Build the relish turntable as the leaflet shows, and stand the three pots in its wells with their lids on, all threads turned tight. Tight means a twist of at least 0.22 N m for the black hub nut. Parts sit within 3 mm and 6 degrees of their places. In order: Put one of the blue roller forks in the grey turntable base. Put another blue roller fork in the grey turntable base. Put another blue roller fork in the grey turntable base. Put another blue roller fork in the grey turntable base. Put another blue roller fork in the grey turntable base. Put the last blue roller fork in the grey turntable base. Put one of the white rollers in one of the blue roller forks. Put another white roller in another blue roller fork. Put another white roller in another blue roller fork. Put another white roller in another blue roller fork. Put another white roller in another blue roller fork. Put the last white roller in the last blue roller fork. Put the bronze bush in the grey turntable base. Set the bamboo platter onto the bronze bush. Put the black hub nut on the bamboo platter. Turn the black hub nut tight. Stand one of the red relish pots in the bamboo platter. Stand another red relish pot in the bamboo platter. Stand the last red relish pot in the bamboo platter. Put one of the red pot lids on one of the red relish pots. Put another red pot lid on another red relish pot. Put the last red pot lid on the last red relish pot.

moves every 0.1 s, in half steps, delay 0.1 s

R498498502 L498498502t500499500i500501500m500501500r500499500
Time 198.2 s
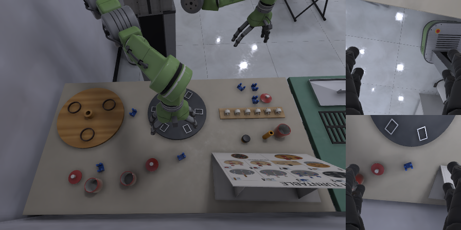C565 R498635305500600500599500515126t518426647i518574647m482574647r482426647e458588369 L590648421500600500401500485126t518574647i518426647m482426647r482574647e520608441

R491496503t500506500i500494500m500494500r500506500 L497500495500504500500t500494500i500506500m500506500r500494500
R479492503t500512500i500489500m500489500r500511500 L496504485500512500500t500488500i500512500m500512500r500488500
R455488505t500511500i500489500m500489500r500511500 L495512467500526500500t500489500i500512500m500512500r500488500
R428486506t500509499i500490499m500490499r500510499 L493520446500540500500t500491500i500511500m500511500r500489500
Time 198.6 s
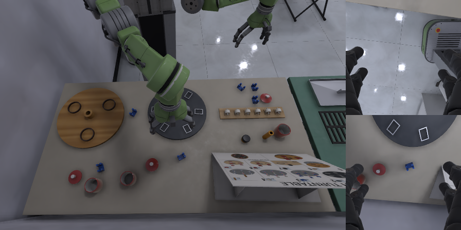C565 R494633305500600500599500515111t518437647i518563647m482563647r482437647e456588370 L590649417500600500400500494110t518563647i518437647m482437647r482563647e520609441

R403486508t500506500i500489500m500489500r500511500 L488528423498554500500t500494500i500511500m500511500r500489500
R385486511t500505500i500489500m500489500r500511500 L489532405498566500500t500495500i500511500m500511500r500489500
R374486516t500505500i500488500m500488500r500512500e436500530 L489540395498574500500t500495500i500511500m500511500r500489500
R371488517t500507500i500489500m500489500r500511500 L489546393498576500500t500493500i500511500m500511500r500489500
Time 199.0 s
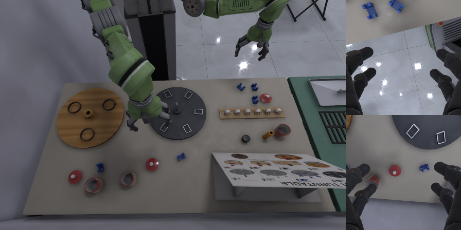C565 R472631307501600499599500515090t518444647i518550647m482550647r482450647e444591376 L588656399499600501407499538089t518556647i518450647m482450647r482550647e525612438

R373492519t500508500i500489500m500489500r500511500 L490554403498570500500t500492500i500511500m500511500r500489500
R374496524t500508500i500488500m500488500r500512500 L492562416498562500500t500491500i500512500m500512500r500488500
R374496528t500508500i500488500m500488500r500512500 L494564436496546499500t500491500i500512500m500512500r500488500
R373498530t500509500i500490500m500490500r500510500 L495562459496530499500t500491500i500510500m500510500r500490500
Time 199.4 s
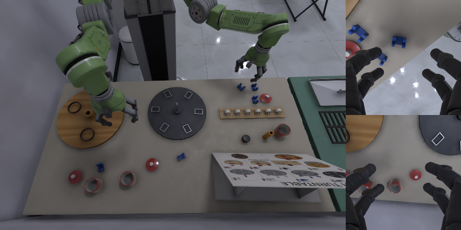C565 R447629311501600499599499515066t518454647i518537647m482537647r482463647e431591383 L587669381499600501432499573065t518545647i518464647m482464647r482536647e531616432

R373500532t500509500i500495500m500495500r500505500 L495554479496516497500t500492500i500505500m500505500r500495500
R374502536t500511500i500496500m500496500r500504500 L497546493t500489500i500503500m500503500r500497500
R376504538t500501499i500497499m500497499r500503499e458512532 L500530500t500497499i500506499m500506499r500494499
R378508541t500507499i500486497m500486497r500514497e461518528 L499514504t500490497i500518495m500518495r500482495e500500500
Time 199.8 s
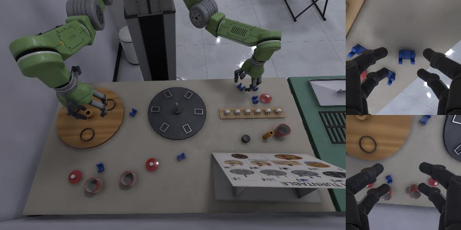C565 R421630318501600499599499515049t518465647i518530647m482530647r482470647e422592391 L587679378500600500438500578048t518534647i518470647m482470647r482530647e531620431

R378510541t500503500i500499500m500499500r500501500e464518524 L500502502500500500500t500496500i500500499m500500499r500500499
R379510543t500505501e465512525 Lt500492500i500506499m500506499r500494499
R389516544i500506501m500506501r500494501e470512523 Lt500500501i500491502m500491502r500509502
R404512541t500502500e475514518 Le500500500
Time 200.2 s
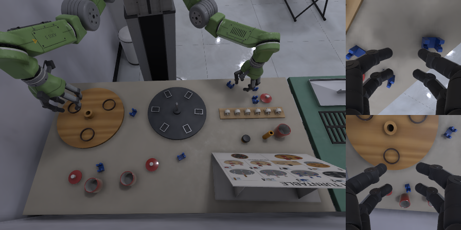C565 R397632326501600500599499515043t518469647i518528646m482528646r482472646e415595397 L586679378500600500438500578034t518527646i518477645m482477645r482523645e531620431

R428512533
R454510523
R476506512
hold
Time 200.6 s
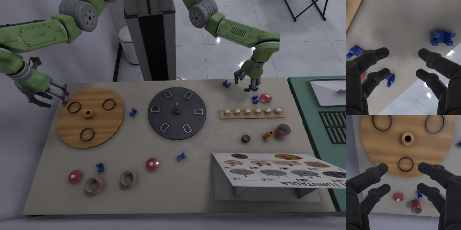C565 R386634331500600500599500515043t518470647i518530646m482530646r482470646e412597399 L586679378500600500438500578043t518529646i518471646m482471646r482529646e531619431

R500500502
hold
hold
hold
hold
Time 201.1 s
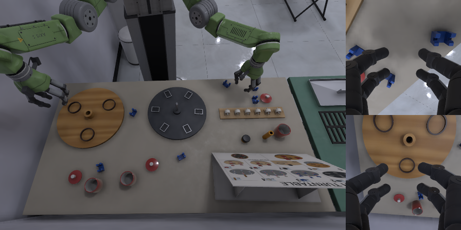C565 R386635331500600500599500515043t518470647i518530646m482530646r482470646e412598399 L586679378500600500438500578043t518529646i518471646m482471646r482529646e531619431

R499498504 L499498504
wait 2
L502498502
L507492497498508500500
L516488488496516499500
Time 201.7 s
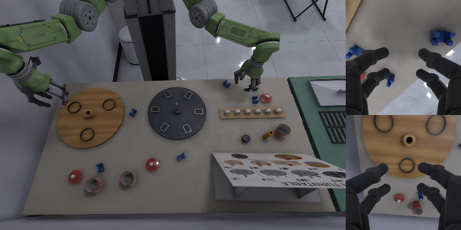C565 R386634331500600500599500515043t518470647i518530646m482530646r482470646e412598399 L587679378500600500438500578043t518529646i518471646m482471646r482529646e531619431

L532486477494532499500
R500498502 L548490465494546497500
L564494454493562495500
L572498447491570492500
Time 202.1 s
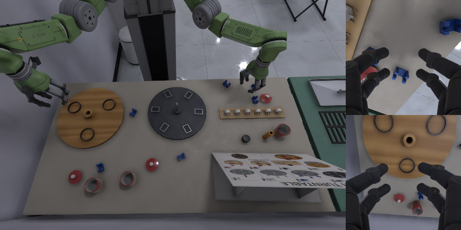C565 R386634331500600500599500515043t518470647i518530646m482530646r482470646e412597399 L594676372501600496460504592043t518529646i518470646m482470646r482529646e538617425

L569502451489566492500
L558504457491556492500
L539508470493540493500
L523508484495524495500
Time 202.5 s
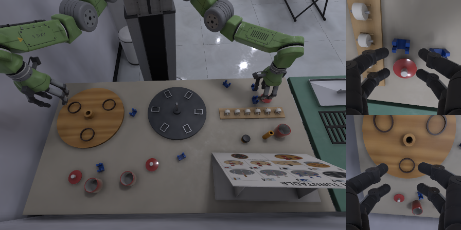C565 R386634331500600500599500515043t518470647i518530646m482530646r482470646e412597399 L608677362502599490504510599043t518529646i518470646m482470646r482529646e548615418

L509506495496512497500
L504500499498504498500
hold
hold
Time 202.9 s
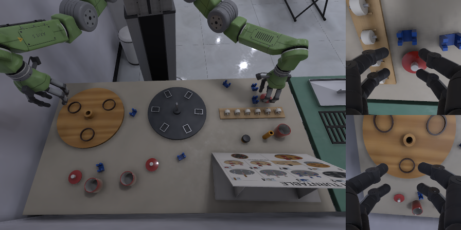C565 R386634331500600500599500515043t518470647i518530646m482530646r482470646e412597399 L610678360503599488512511599043t518529646i518470646m482470646r482529646e549615417

L495502503502496500500
L493504505504494503500
L489510506505488505500
L487514506507484505500e503494492
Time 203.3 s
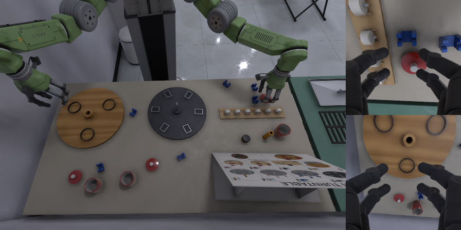C565 R386634331500600500599500515043t518470647i518530646m482530646r482470646e412597399 L609679360502599490509510599043t518529646i518470646m482470646r482529646e549615417

L489522506508486503500e504494490
L493524503506490501500
L495526503
L498524502
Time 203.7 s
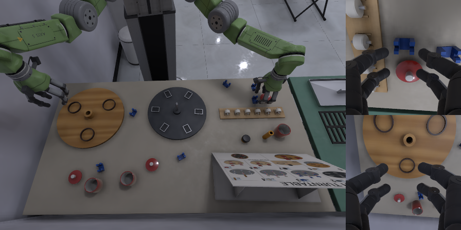C565 R386634331500600500599500515043t518470647i518530646m482530646r482470646e412597399 L607684361501600495499505600043t518529646i518470646m482470646r482529646e549615415

L498522502
L500518502t500498500i500502500m500502500r500498500
L500510502t500492500i500508500m500508500r500492500
Lt500499500i500503500m500503500r500497500
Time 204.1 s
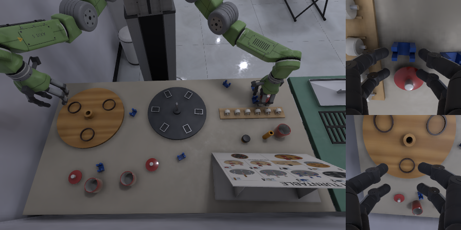C565 R386634331500600500599500515043t518470647i518530646m482530646r482470646e412597399 L607688361501600495499505600041t518528646i518471646m482471646r482529646e549616415

Lt500494499i500510498m500510498r500489498
Lt500488496i500518494m500518494r500480494
Lt500483495i500522492m500522492r500476493
Lm500516494r500483494
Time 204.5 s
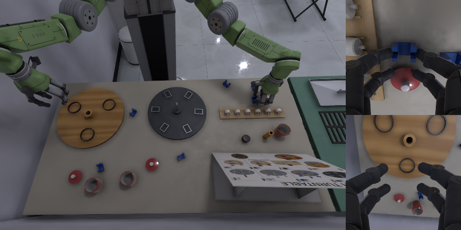C565 R386634331500600500599500515043t518470647i518530646m482530646r482470646e412597399 L607689361501600495499505600028t518523646i518479645m482486643r482514643e549616415

L500498502t500484495i500522493m500509497r500491497
L500482502m500505499r500495499
L498464502500502500500r500496499
L486458498500508500500t500485495i500520493m500503499r500497499
